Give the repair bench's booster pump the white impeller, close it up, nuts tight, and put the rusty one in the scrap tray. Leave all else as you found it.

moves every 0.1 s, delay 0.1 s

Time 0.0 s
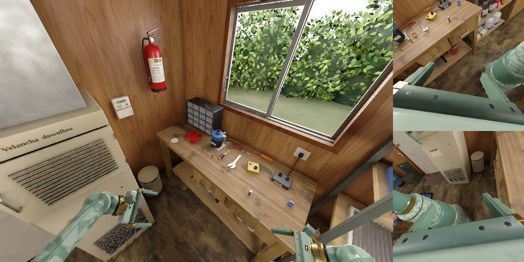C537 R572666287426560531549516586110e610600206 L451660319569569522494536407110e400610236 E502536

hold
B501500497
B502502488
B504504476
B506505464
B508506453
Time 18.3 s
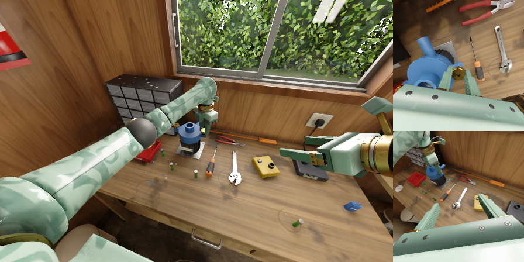C542 R567568312466562571590500544091e634559226 L509608372500600500580500440027e460564320 E517541

L500500498500438501500
L500500498500437501500
L500500498500438501500
L500500498499438501500
L500500498499438501500
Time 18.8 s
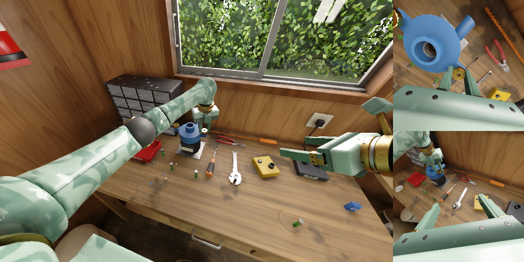C542 R567568312466562571590500544091e634559226 L509608372500600500589499545027e458564321 E517541

L501500498499437501500
L501500498499437501500
L501500499499437500500
L501500499499438500500
L501500499499438500500
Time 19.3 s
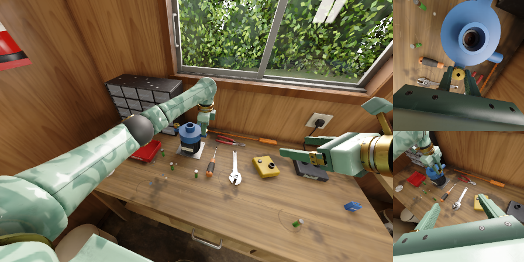C542 R567568312466562571590499544091e634559226 L509608372500600501498499600027e457562321 E517541

L501500499499438500500
L501500499499437500500
L501500500499438500500
L501500500499438500500
L501500500499438500500
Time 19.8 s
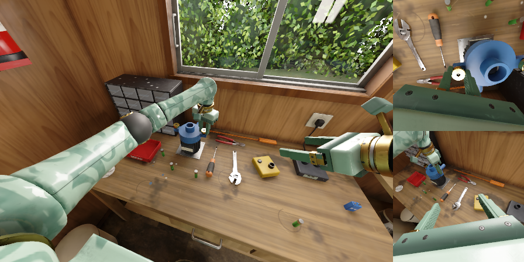C542 R567568312466562571590499544091e634559226 L509608372500600501409499542027e457560322 E517541

L500500500499437500500
L500500500500437500500
L500500500500438500500
L500500500500438500500
L500500500500442500512
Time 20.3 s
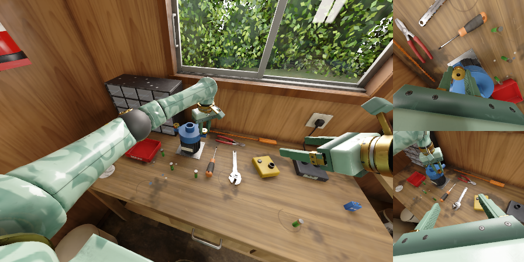C542 R567568312466562571590500544091e634559226 L509608372500600500423500437027e456558323 E517541

L499500500500466500500
L499500500500495500500
L500499500500527500500
L500499499500549500500
L500500499500560500500
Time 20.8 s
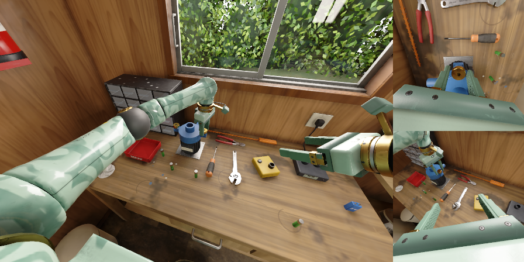C542 R567568312466562571590500544091e634559226 L509608372500600500434500425039e456558323 E517541

L500500500500562499500
L500500500500563499500
L500500499500563500500
L500499499501562500500
L500499499500562500500
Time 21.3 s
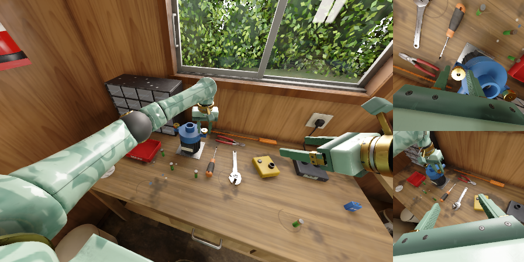C542 R567568312466562571590500544091e634559226 L509608372500600500404500527039e457561322 E517541

L500499500500562500500
L500500500500563500500
L499500500500563499500
L500500499500562499500
L500499499501562500500
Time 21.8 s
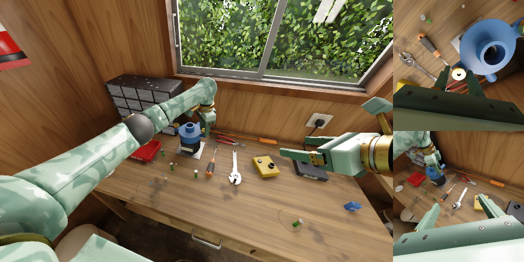C542 R567568312466562571590500544091e634559226 L509608372501600500482501598039e458563321 E517541

L500499499501562500500
L500500500500562500500
L500500500500563500500
L500500500500563500500
L500499500500562499500
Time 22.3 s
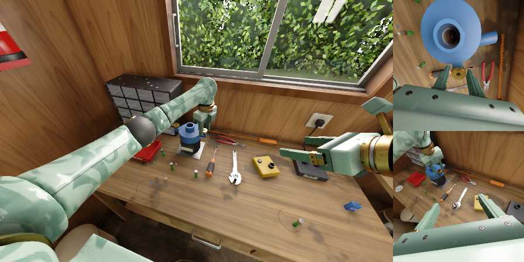C542 R567568312466562571590500544091e634559226 L509608372500600500581500559039e459564320 E517541

L499499499500562499500
L499499499501562499500
L500500500501562500500
L500500500500562500500
L500499500500563500500
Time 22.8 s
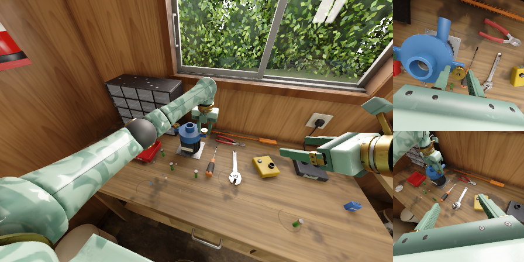C542 R567568312466562571590500544091e634559226 L509608372500600500588500453039e460565320 E517541

L500500499500558499481
L500500499500534499500
L500499499500505500500
L500499499500473500500
L500499499500450500500e497495502
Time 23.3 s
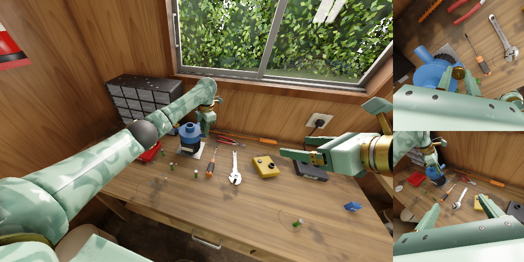C542 R567568312466562571590500544091e634559226 L509608372499600500549500413029e460566319 E517541

L500499499500439500500
L500499499500438500500
L500499499500437500500
L500499499500437500500
L500499499500438500500
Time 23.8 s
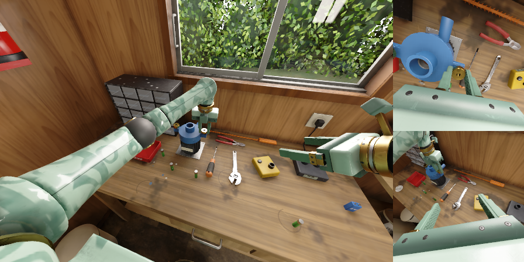C542 R567569312466562571590500544091e634559225 L509608372500600500600500502029e459564320 E517541

L500499499500438500500
L500499499499437501500
L500499499499437501500
L500499499500438500500
L500499499500438500500
